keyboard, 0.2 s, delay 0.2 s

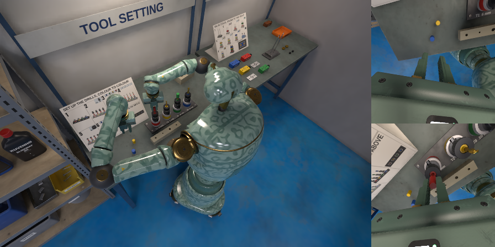R -126 891 700, 0 100 1, 98 0 20, 15. L -243 827 498, 0 100 0, 97 0 26, 24. Base. Camera 1069, 6 83 56, 100 -7 0

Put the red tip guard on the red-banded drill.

R> f2 x15
